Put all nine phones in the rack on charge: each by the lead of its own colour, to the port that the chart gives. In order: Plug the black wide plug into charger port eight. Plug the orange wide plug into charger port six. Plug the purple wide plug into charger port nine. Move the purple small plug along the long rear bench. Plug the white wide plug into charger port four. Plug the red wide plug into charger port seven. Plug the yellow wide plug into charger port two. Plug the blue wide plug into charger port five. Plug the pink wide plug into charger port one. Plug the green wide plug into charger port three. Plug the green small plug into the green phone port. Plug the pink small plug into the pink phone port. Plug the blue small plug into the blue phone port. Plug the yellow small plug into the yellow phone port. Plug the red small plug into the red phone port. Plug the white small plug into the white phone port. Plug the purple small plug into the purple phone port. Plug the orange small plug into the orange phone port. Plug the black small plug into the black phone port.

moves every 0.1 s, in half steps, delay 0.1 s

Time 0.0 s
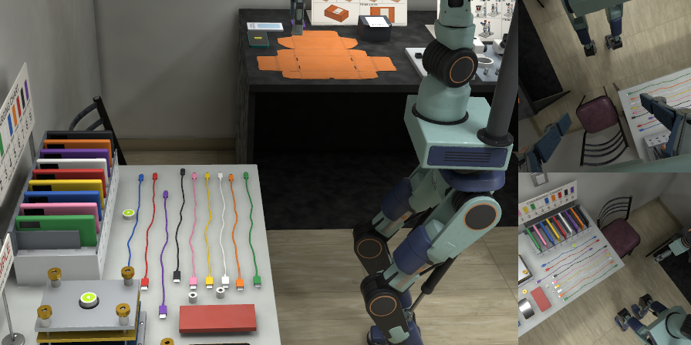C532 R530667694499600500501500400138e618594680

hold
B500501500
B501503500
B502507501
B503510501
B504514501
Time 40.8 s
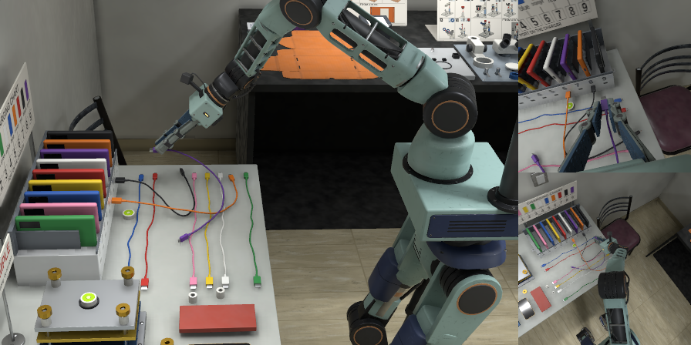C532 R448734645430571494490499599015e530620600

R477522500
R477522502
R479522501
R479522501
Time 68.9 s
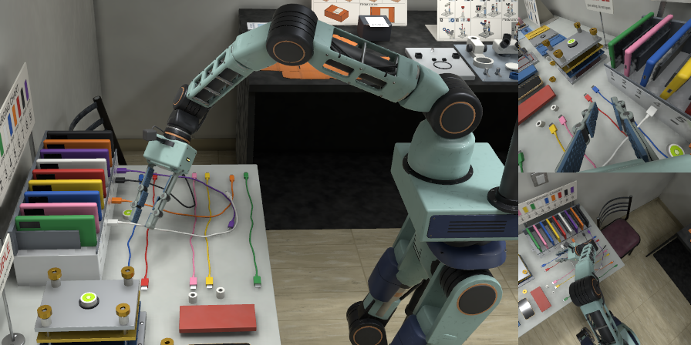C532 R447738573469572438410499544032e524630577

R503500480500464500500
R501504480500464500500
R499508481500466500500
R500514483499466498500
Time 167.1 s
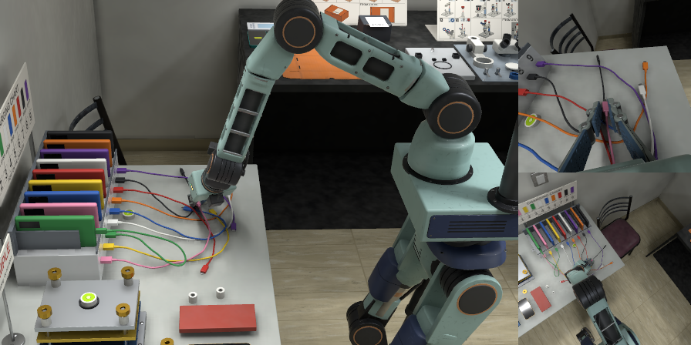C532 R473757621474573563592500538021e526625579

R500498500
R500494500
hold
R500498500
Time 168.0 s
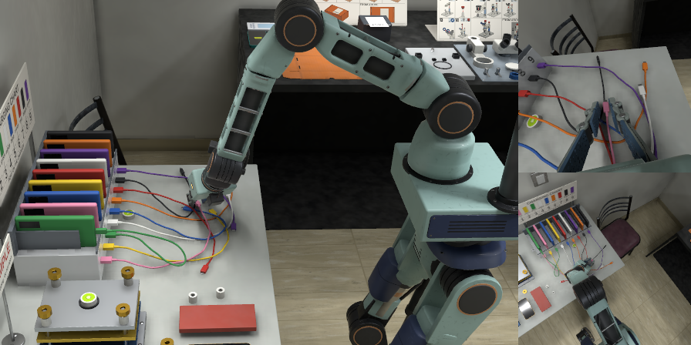C532 R474756621473573563593503537021e526624579

R504504500497506514500e500500513
R511514502497504510500e496512576
R505510502497504510500e502524642
R493494505497504510500e508520621
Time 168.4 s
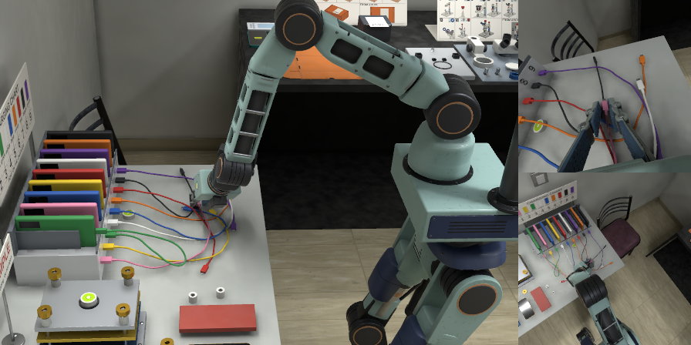C532 R475758621468571562594514532019e526625585

R491494503498502505481e506512557
Re503500514
hold
hold
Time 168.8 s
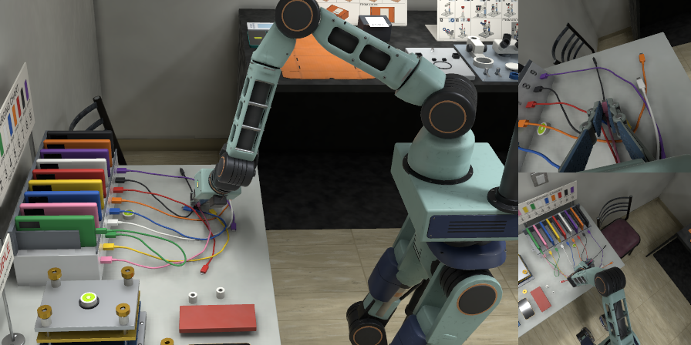C532 R474757621466571562594519530013e527628601

hold
hold
R500472500496498500500
R500446500489496500500
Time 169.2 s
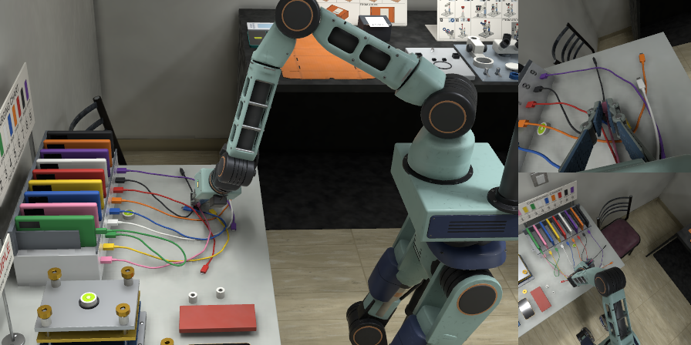C532 R474757621466571562594519530012e527628601

R502438499480492499500
R501448497474490499500
R500452494471490498500
R500454489468488495500
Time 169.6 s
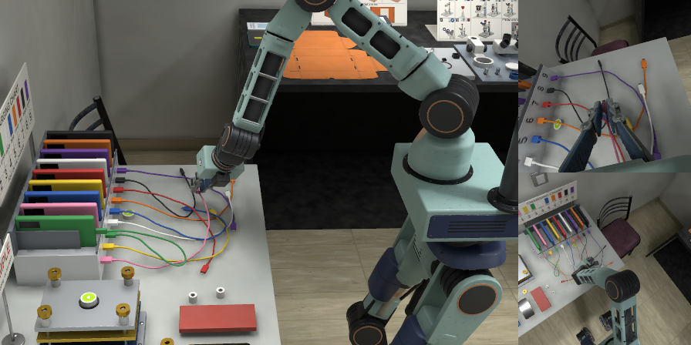C532 R474746621463578550592523532012e537614606

R501456478466486494500
R497454469466486494500
R493452458468484495500
R491454446471482496500
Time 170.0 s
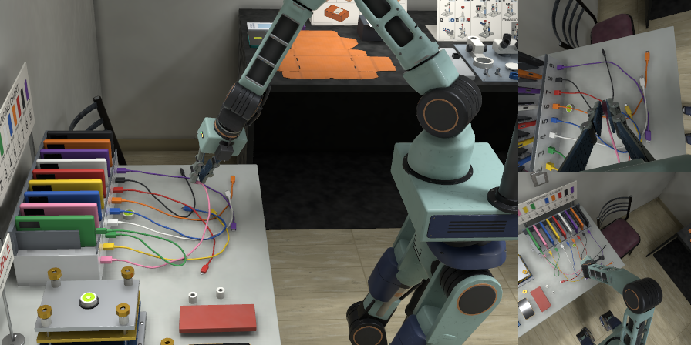C532 R474736617463589527590527534012e550602612

R489458436473480502500
R486462426475480507500
R484472427477480513500
R483482432479482518500
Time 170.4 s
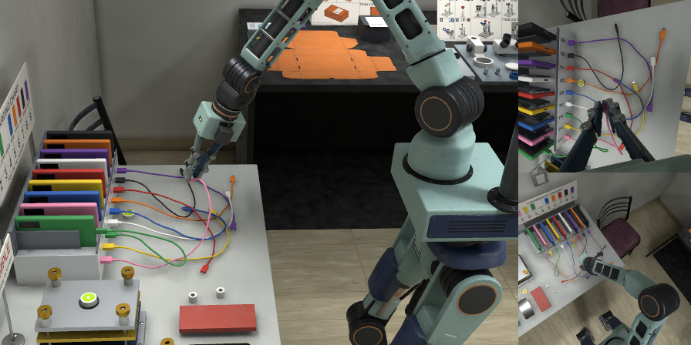C532 R472726603460592503584535541012e559599619

R484490444480484520500
R488502455484488519500
R488504462484490519500
R485502459482488521500
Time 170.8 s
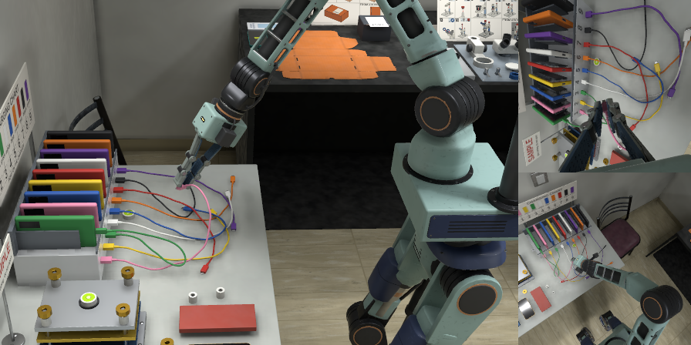C532 R468724591449585485573552544012e559597616

R480498463482488526500
R478504470481490528500e461524482
R477508472479490529500e458536507
R477512472478490527500
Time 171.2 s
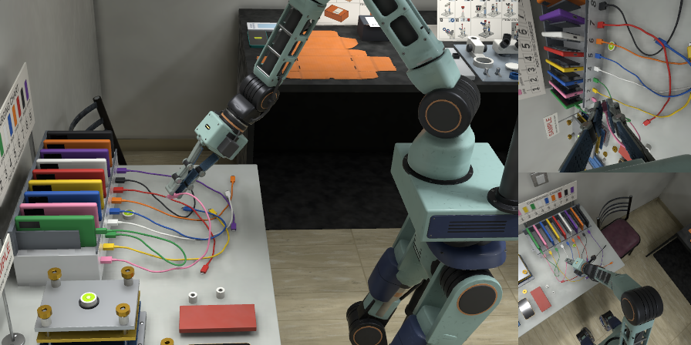C532 R465724583437571469559570541012e552598604

R478510474478488527500
R478510476476488528500
R477510479476488526500
R476512481475488524500
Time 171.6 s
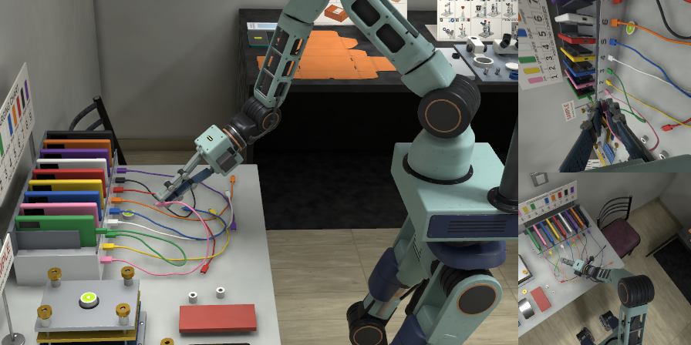C532 R460727577427551454539586533012e542609611

R475512484475490524500
R472512487476490526500
R470510488475490524500
R469512490476490522500
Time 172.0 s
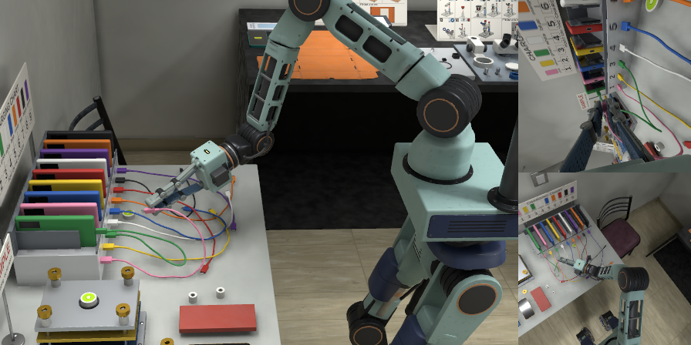C532 R454729573425527440520596518012e535627621

R465512492480490520500
R461512493485494516500
R459512494489496510500
R459510494493498505500
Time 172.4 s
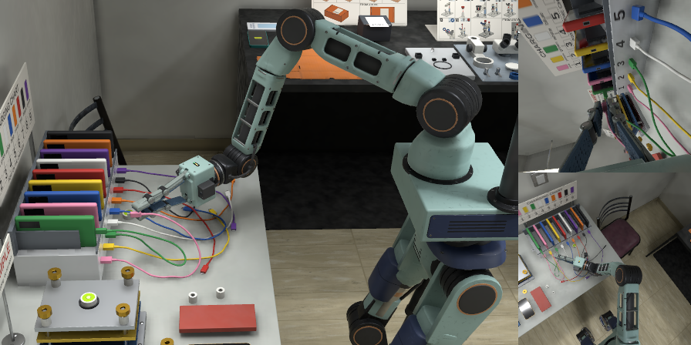C532 R446732572427506432505600504012e530646626

R460506496
R464506496500500500500
R471506498
R483504500
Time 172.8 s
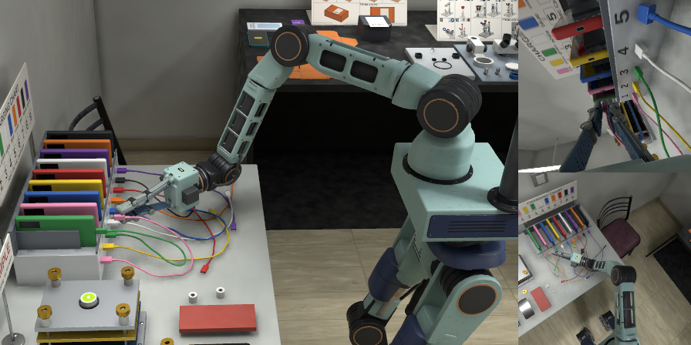C532 R437734570428502431502600500012e528654624

R496500500500502500500
hold
R500500500
R498500501
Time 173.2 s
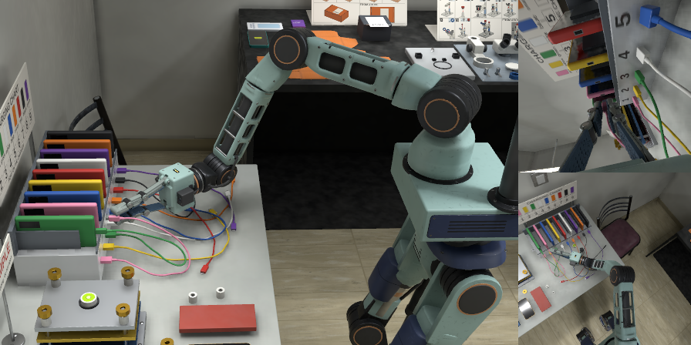C532 R435734570427502431502600500012e527655623

R488500502
R482500504498500501500
R484500502
R490498497
